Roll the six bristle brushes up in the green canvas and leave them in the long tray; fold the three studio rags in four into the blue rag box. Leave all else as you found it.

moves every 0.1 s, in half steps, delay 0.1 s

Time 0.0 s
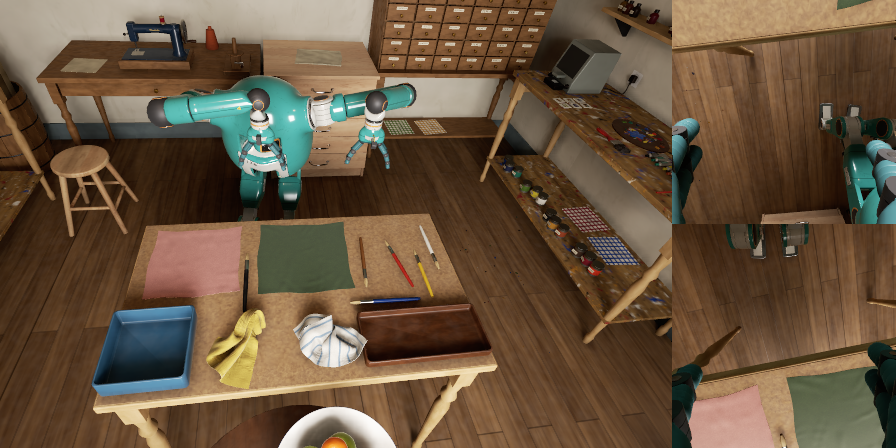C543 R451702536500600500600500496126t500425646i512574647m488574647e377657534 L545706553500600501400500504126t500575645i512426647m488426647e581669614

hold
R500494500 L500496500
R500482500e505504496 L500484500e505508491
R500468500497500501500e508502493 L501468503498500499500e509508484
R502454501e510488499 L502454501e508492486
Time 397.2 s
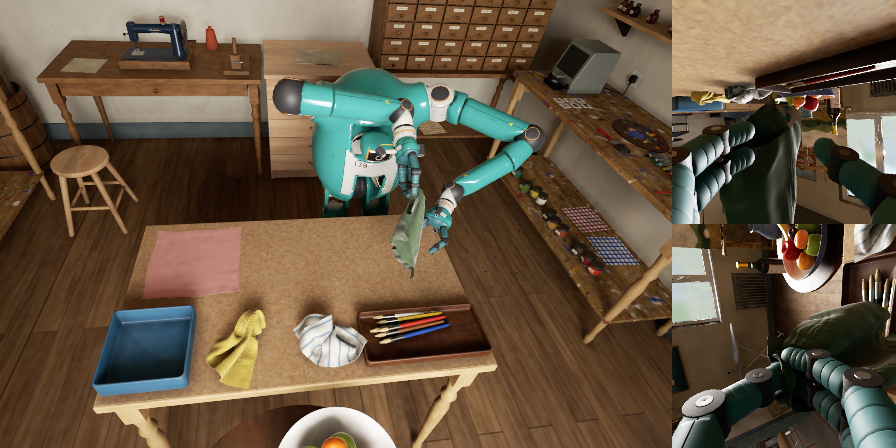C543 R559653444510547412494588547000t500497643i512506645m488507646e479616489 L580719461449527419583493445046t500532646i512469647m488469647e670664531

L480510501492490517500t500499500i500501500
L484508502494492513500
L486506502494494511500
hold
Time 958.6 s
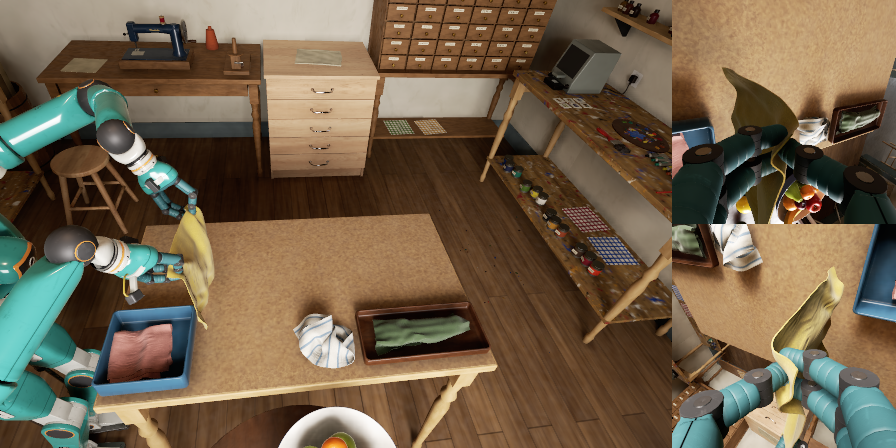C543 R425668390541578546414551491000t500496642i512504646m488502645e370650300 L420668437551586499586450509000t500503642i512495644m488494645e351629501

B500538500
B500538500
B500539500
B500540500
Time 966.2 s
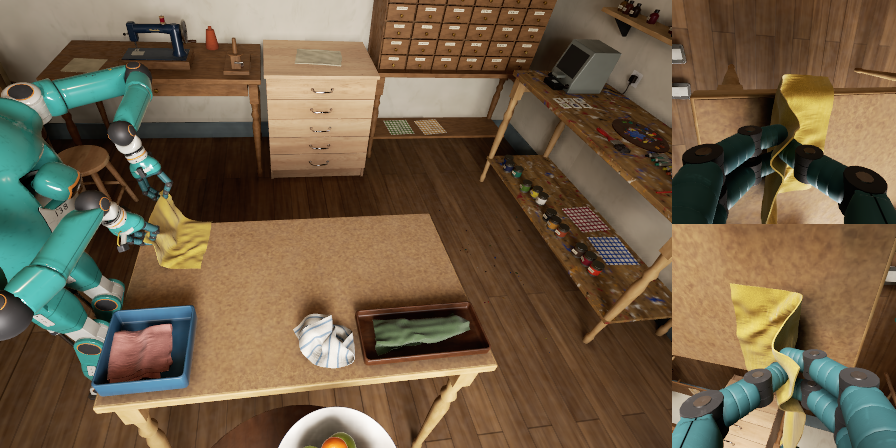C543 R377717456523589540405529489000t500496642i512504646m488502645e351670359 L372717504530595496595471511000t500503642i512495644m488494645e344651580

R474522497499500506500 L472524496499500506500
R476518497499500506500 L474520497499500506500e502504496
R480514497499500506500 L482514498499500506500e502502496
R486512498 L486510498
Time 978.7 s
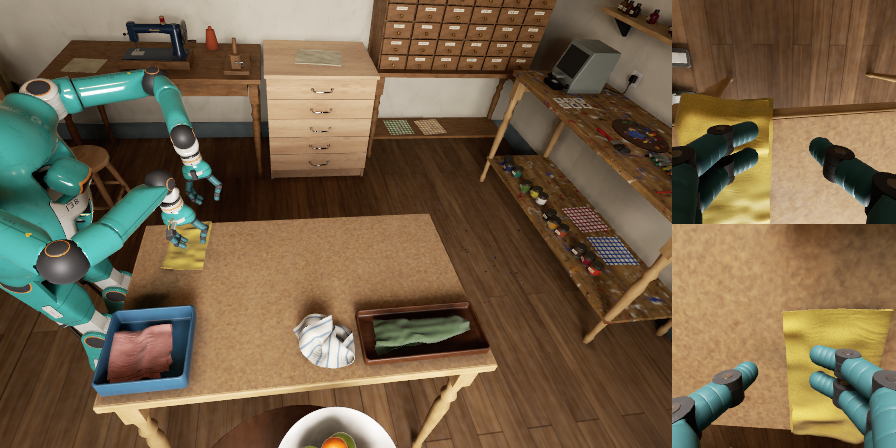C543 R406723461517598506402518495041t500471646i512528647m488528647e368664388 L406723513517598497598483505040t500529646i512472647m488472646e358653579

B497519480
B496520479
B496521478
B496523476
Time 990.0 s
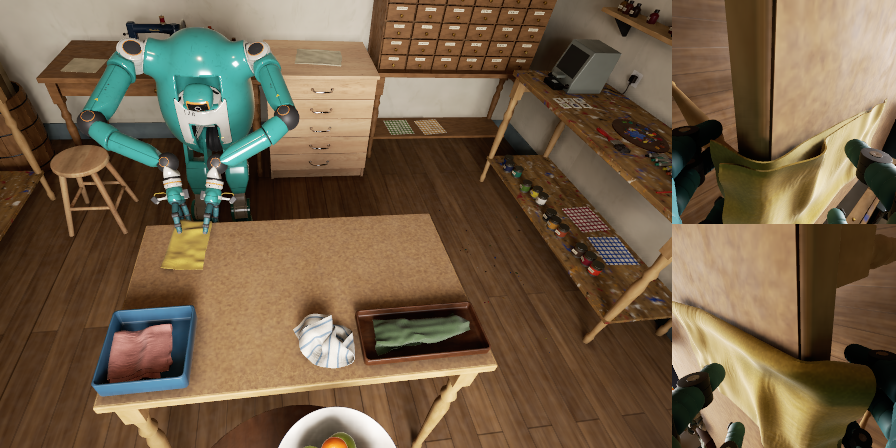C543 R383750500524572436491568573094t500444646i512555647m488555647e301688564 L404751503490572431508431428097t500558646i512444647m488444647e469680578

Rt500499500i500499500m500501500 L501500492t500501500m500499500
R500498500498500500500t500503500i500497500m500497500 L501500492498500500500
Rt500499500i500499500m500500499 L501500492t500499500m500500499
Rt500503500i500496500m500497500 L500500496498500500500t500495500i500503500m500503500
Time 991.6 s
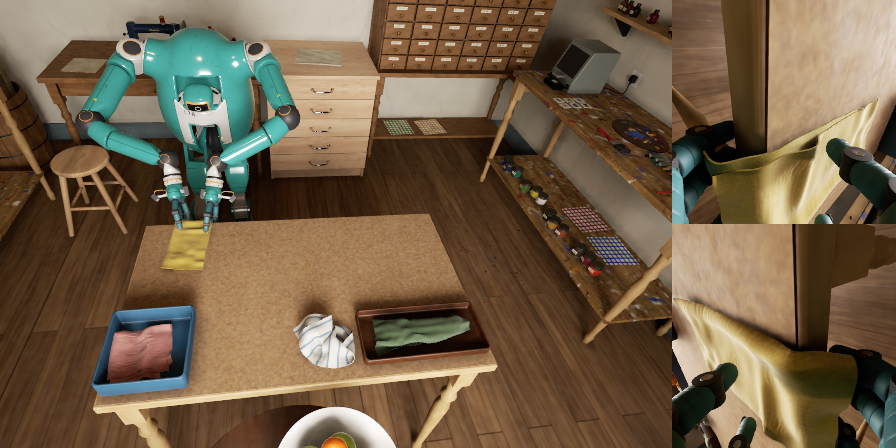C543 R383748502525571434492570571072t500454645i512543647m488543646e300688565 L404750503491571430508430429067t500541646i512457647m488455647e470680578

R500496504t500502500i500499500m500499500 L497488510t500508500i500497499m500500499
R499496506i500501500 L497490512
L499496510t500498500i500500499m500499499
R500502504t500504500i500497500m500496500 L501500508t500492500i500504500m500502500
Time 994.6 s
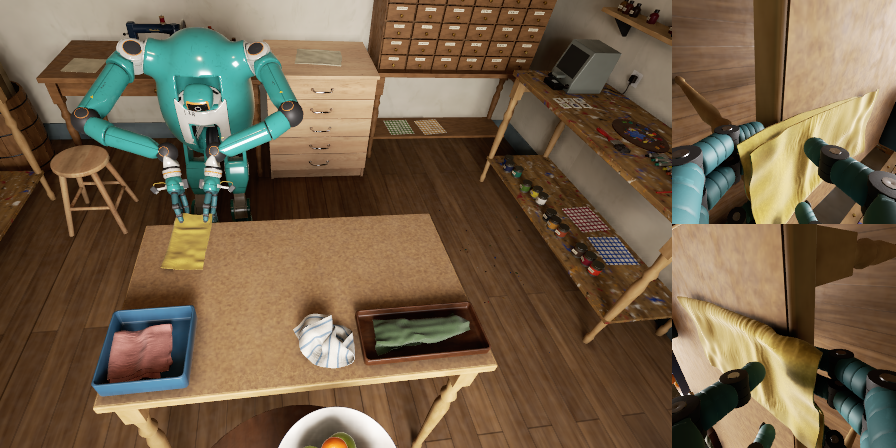C543 R382745507525572435492568573029t500477645i512522646m488523646e297685564 L402745511490573432508433427030t500524645i512477647m488477647e472676578

R494500501496500500500t500503500i500498500m500498500 L492502501494500499500t500496499i500503499m500503499
R494500501496500500500t500501501 L492502501496500500500t500499500i500501500m500501500
R494502503496500500500t500503499i500497499m500497499 L492502501496500500500t500498499i500503499m500503499
Rt500502500i500497500m500497500 L492500499496500500500t500498500i500503500m500503500
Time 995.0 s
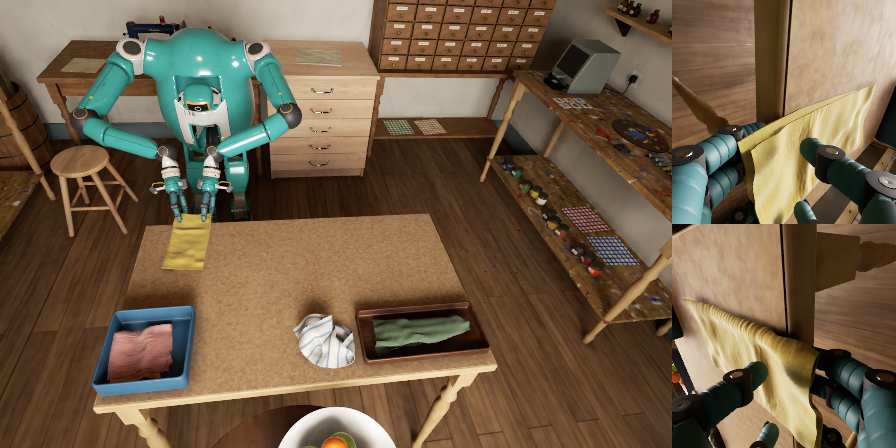C543 R380745508525570433492570571025t500479645i512521646m488521646e295686565 L400745511490570430508430429025t500521645i512480646m488480646e471678578

R498500504502500500500t500504499i500498500m500498500 L494500501500500500500t500497499i500503499m500503499
R500498504506500501500t500502501 L498498502506500501500t500491497i500506498m500506498
R500498502508500501500t500502500i500498500m500498500 L500498502508500501500t500497501i500503501m500503501
R500498502508500501500t500508497i500493498m500494498 L500498502508500501500
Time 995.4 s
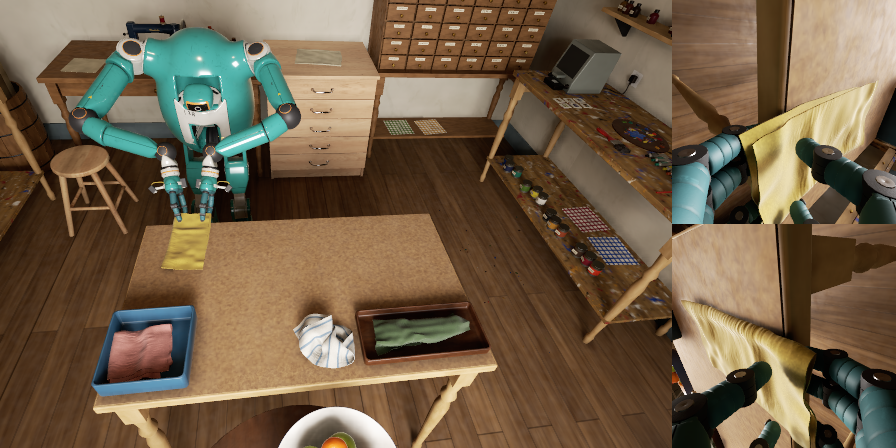C543 R380745508525572435492568573020t500482645i512518646m488519646e295686565 L399745511490572431508432428013t500515643i512485645m488485645e470678578

R500498502508500501500t500503500i500496500m500496500 L500498504508500501500t500500502i500502501m500502501
R500496502508500501500t500500501i500501500m500501500 L498498502508500501500t500499500
Rt500505499i500497499m500497499 L498498502506500501500t500492497i500507497m500507497
Rt500500501i500499501m500499501 Lt500498499i500502499m500502499
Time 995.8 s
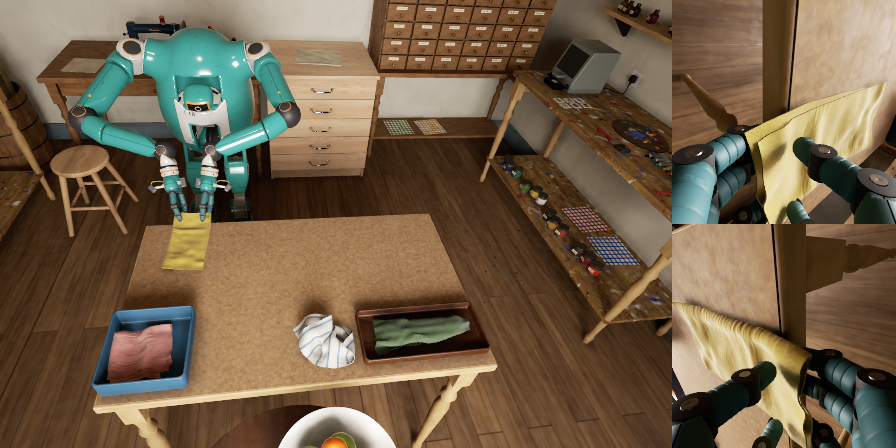C543 R380744509524575439491565576014t500485645i512515646m488516646e295684565 L399745512490575435509436424010t500514645i512487646m488487646e470676577

Rt500504499i500497500m500497500 L502500500t500495498i500504498m500504498
Rt500508497i500494499m500494499 Lt500504502i500497502m500497502
Rt500511495i500491497m500492497 Lt500500501i500499501m500499501
Rt500506497i500495498m500495498 Lt500497500i500502500m500502500
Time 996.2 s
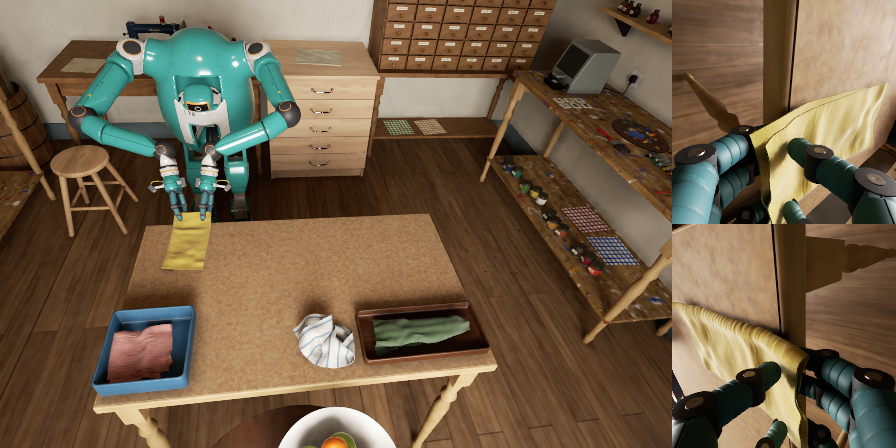C543 R380744509524575439491564576003t500491643i512511645m488512645e295684565 L399745512490575435509436424007t500512644i512489646m488488646e470676577

Rt500500501i500499500m500499500 Lt500501501i500499501m500499501
Rt500498502i500501501m500501501
Rt500497502 Li500498501m500498501
Rt500498501
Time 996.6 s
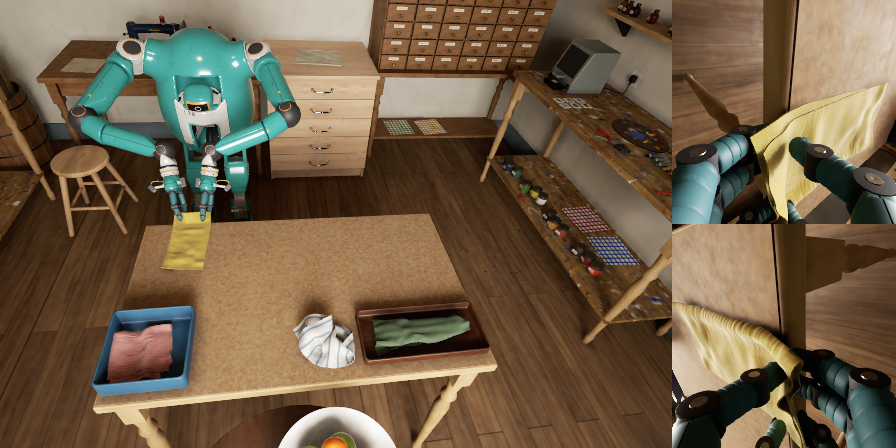C543 R380744509524575439491565576000t500493643i512509645m488510645e295684564 L399745512490575435509436424008t500513645i512488647m488488647e470676577

Rm500501501
Rt500493502i500504501m500503501
Rm500504501
Rm500503501
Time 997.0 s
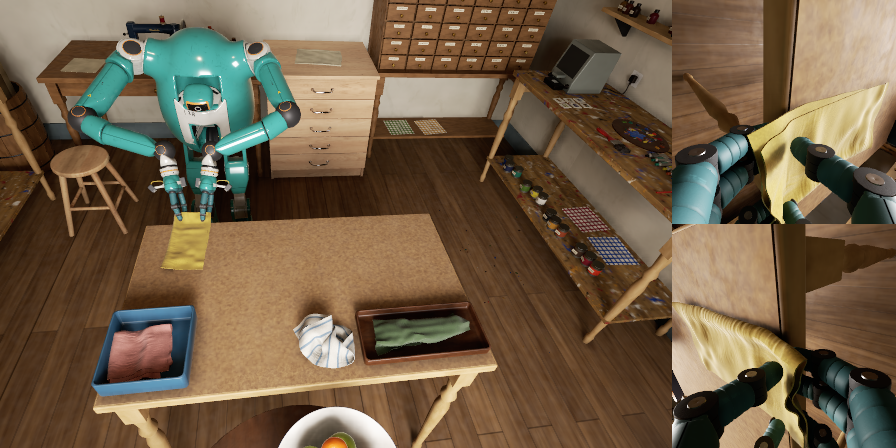C543 R380744509524575439491565576006t500489645i512511646m488512646e295684564 L399745512490575435509436424010t500514645i512487647m488487647e470676577

hold
Rt500501500i500500501m500499500 Lt500499500i500501500m500501500
R500500500502500500500t500503499i500498500
Rt500501500i500499500m500499500 L500500500502500500500t500498500i500502500m500502500
R500500498502500500500t500502499i500498499m500498499 Lt500497499i500502499m500502499
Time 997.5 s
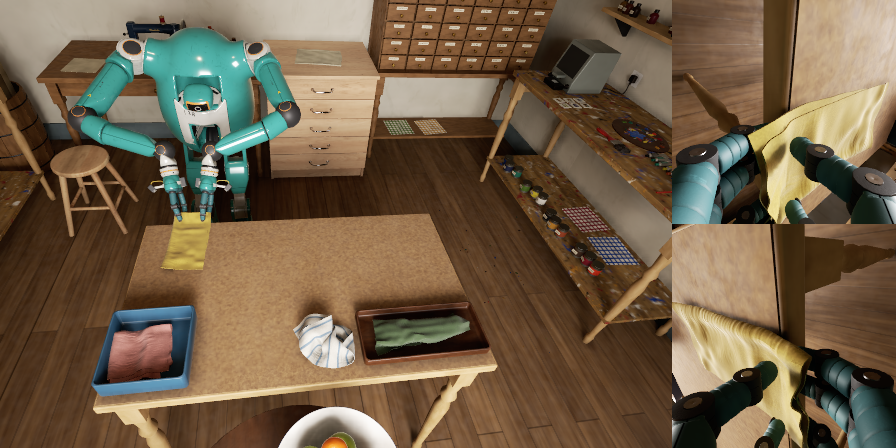C543 R380744509524576439491564576009t500487645i512513647m488513646e295684564 L399745512490576435509436424008t500513645i512488647m488488647e470676577

R500500500502500500500t500500501i500499500m500499500 L500498498502500500500t500499500i500501500m500501500
R502500500502500500500t500501500i500499500 Lt500495500i500505500m500505500
R502500498502500500500t500507497i500494498m500495498 L500500498502500500500
R500500498502500500500t500505500i500496500m500496500 L500500500504500500500i500505500m500505500
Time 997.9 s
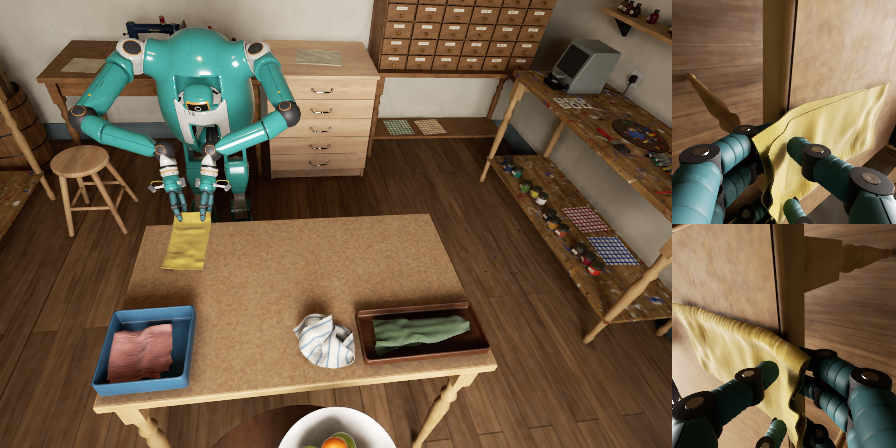C543 R380744509524577440491563577007t500488645i512511646m488512646e295684564 L399745512490577436509437423002t500510645i512491647m488491647e470676577

R500498500502500500500i500496501 Lt500495500i500506500m500506500
R500498500502500500500t500501502i500497501m500498501 Lt500495500i500506500m500506500
Rt500504500i500495500m500496500 L500500500t500494499i500506499m500507499
Rt500505500i500494499m500496500 Lt500492497i500507497m500507497
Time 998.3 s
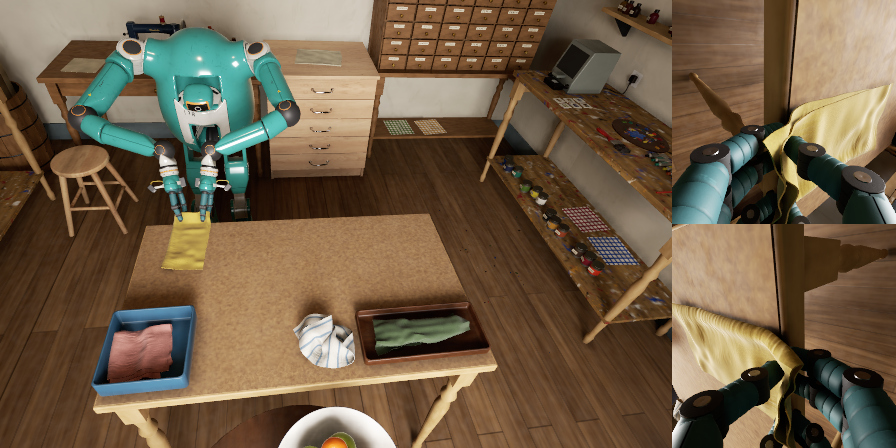C543 R380744509524578442491562578000t500492646i512508647m488509646e296683564 L399745512490577438509438422000t500508647i512494648m488493648e470675577

Rt500506499i500494499m500495500 Lt500483491i500514493m500514493
Rt500502499i500493499m500494500 Lt500476487i500519490m500520490
Rm500493499 Lt500475486i500520490m500520490
Rt500506498i500495498m500496498
Rt500515493i500490495m500491495
Rt500523488i500484491m500486492
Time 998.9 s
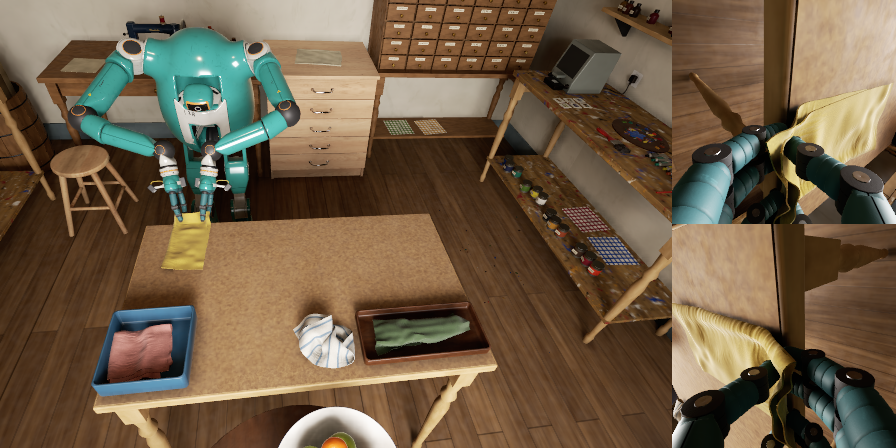C543 R380744509524578442491562578000t500491647i512505648m488506648e296683564 L399745512490577438509438422000t500507646i512495648m488495648e470675577

Rt500526486i500481490m500482491
Rt500525486
R498500498i500481490 L502498498m500520490
R498492496502500500500 L502492496502500500500
R499484494504500500500 L503484494504500500500
R499478492504500500500 L503476492504500500500
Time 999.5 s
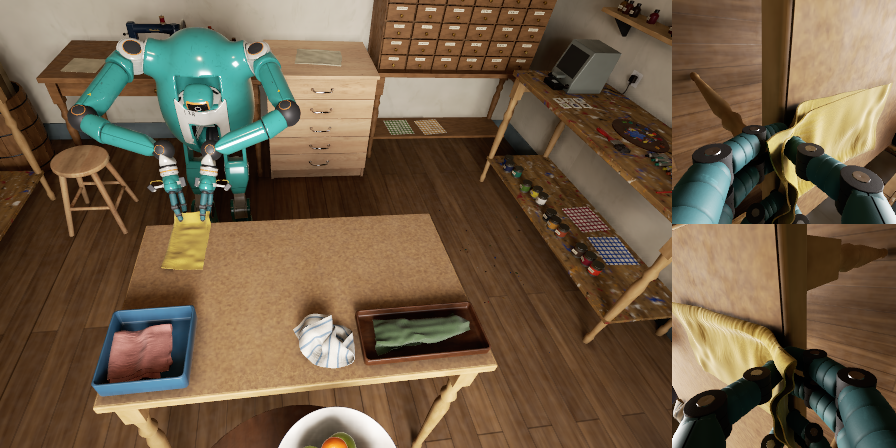C543 R380742508524578443491561579000t500493646i512506648m488505647e296682563 L399743511490578439509439421000t500507646i512495648m488495648e470674577

R497476492506500501500 L503474490506500501500
R497470490508500501500e501470490 L503470490508500501500e499468494
R497466488506500501500e503468490 L501466488508500501500
R499466490506500501500 L504464486506500501500
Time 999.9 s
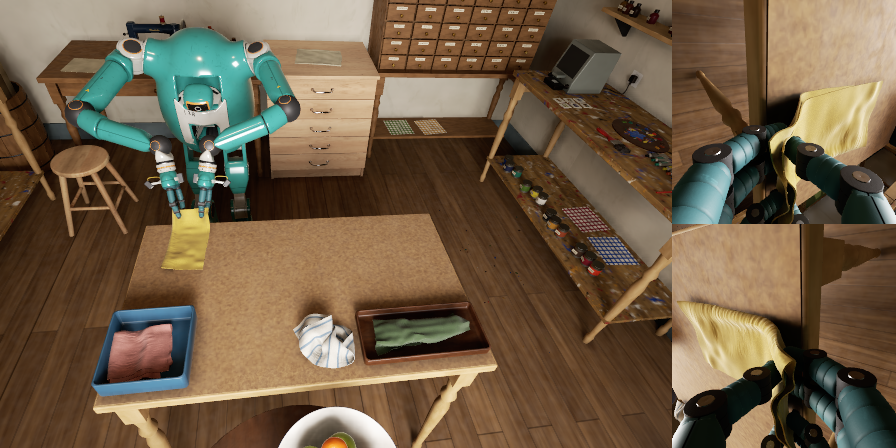C543 R380736506524581446491557581000t500493646i512506648m488505647e296676562 L399736509489581443509443418000t500507646i512495648m488495648e470668575

R499466490506500501500 L503466488506500501500
R499462488506500503500 L503462488506500501500
R500460486506502503500 L504458486504500500500
R500458486506500501500 L506456485504500500500
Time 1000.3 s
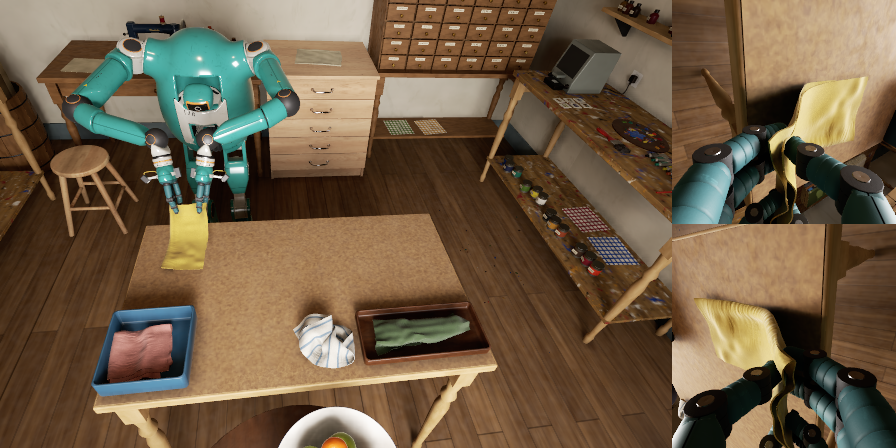C543 R380729504523583449490554584000t500493646i512506648m488505647e297672561 L399729507488583446509446416000t500507646i512495648m488495648e470664575

R500454486504500500500 L506454485504500500500
R500450484504500500500 L504450484504500500500
R500450484 L504450482504500500500
R500448484504500500500 L504450484504500500500
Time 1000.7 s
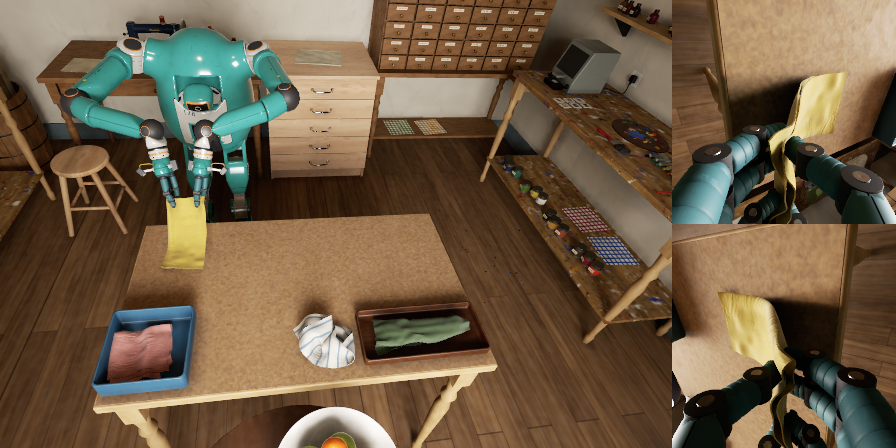C543 R381719501523585452490551585000t500493646i512506648m488505647e298667559 L400719503488585448509449415000t500507646i512495648m488495648e469658574

R500448486 L504446486504500500500
R499446490502502502500 L503446490e496464498
R499448492502502502500 L503446492502498500500
R498448496504500500500 L504448497
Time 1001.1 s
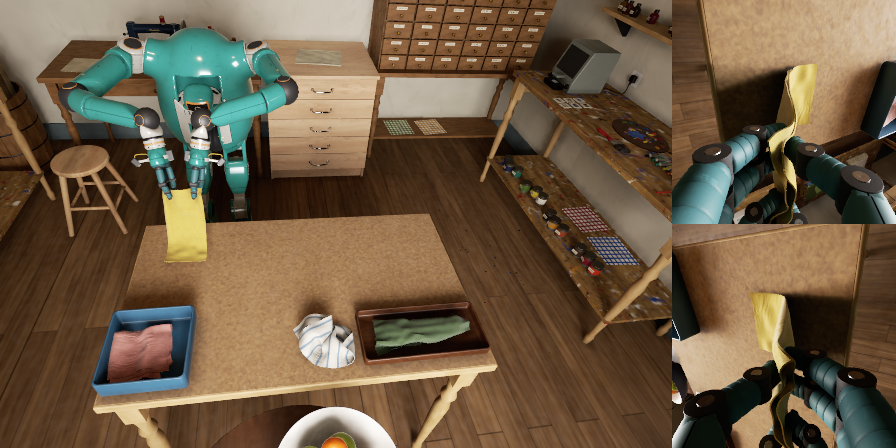C543 R381708498523586454490549587000t500493646i512506648m488505647e300661558 L400708501488586450510451413000t500507646i512495647m488495648e468652574

R498446500 L502446498502500500500
R498446502e502464500 L502446500
R498446502 L502446502502500498500
R498446502502500502500 L502444504
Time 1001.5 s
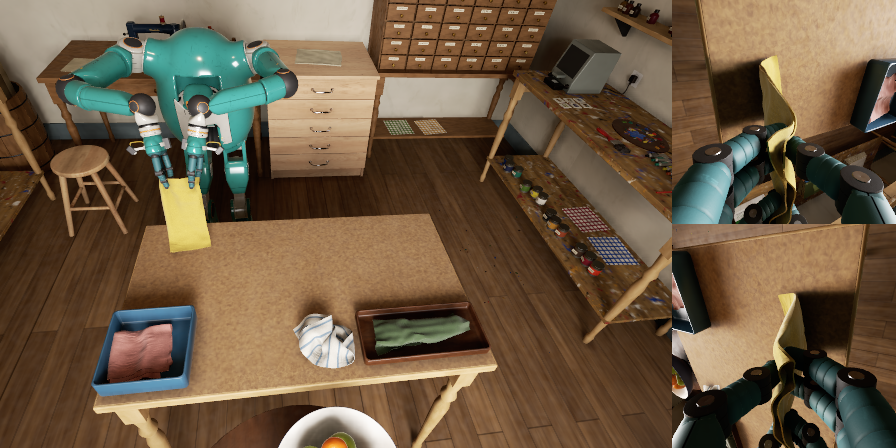C543 R381697498523586455490548587000t500493646i512506648m488505647e300654557 L400697501487586451510452413000t500507646i512496647m488495648e468646574

R498450504 L502448502502500500500
R498448504 L504448502
R498450504 L503450504
R497454506 L501454506
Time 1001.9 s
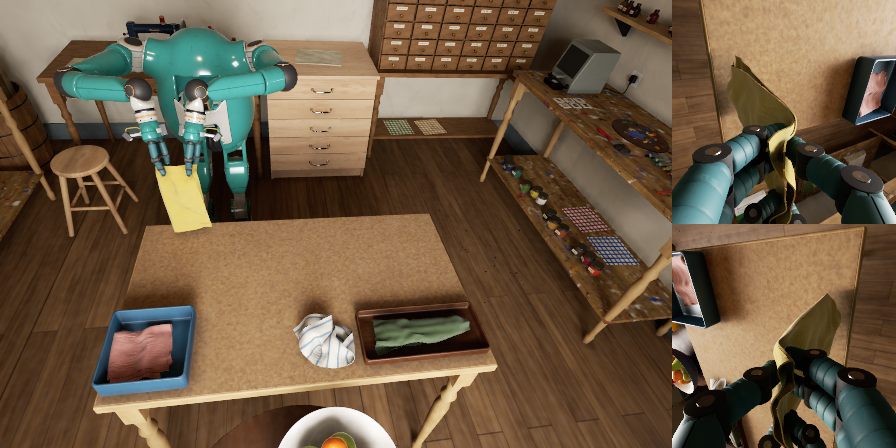C543 R381685499523587456490547588000t500493646i512506648m488505647e301648558 L400686502487587452510453412000t500507646i512496647m488495648e467640575

R497458510 L501456510
R496458514 L501456512
R496458516 L500458516
R496462518 L500462518
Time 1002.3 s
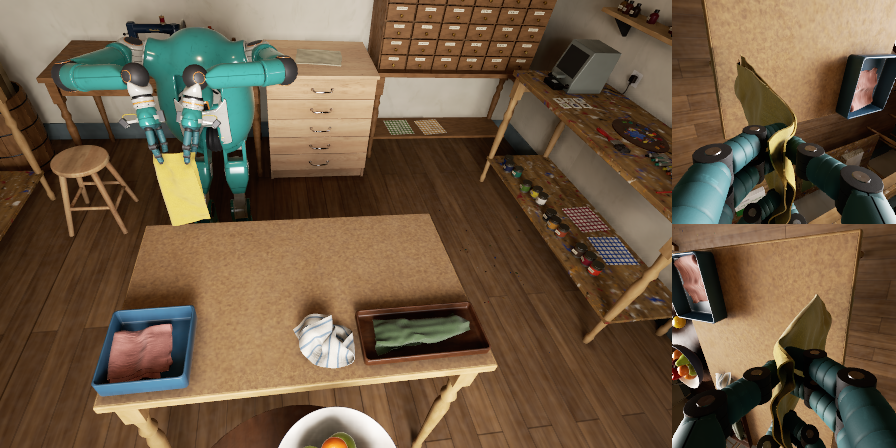C543 R380675501522587456490547588000t500493646i512506648m488505647e301642558 L400675504487587452510453412000t500507646i512496647m488495648e468634576

R496466518 L500464518
R496472516 L500470516
R497476512 L501476512
R495488507 L501488506
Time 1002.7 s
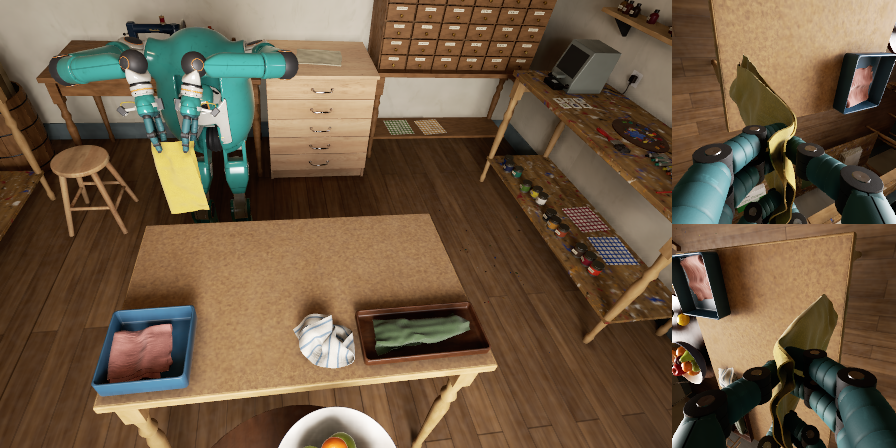C543 R380669505523587456490547588000t500493646i512506648m488505647e301639559 L399669507487587452510453412000t500507646i512496647m488495648e468631577

L502496502
R498500500
hold
hold
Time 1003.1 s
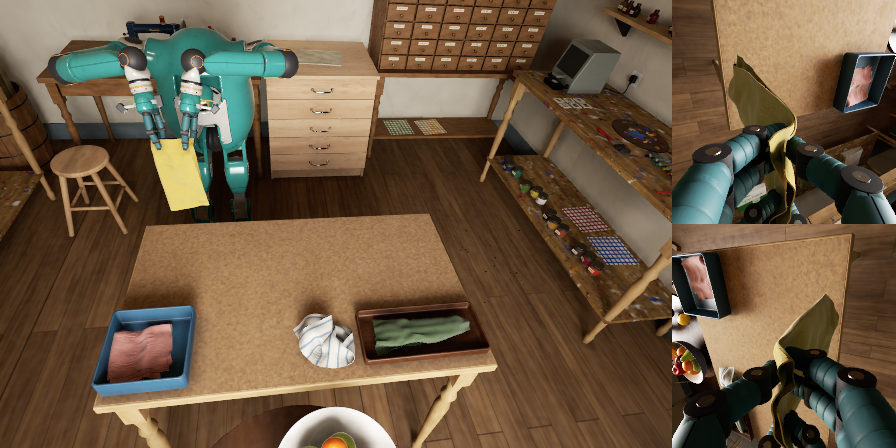C543 R380668505523587456490547588000t500493646i512506648m488505647e301638559 L399668508487587452510453412000t500507646i512496647m488495648e468630577

hold
hold
hold
hold
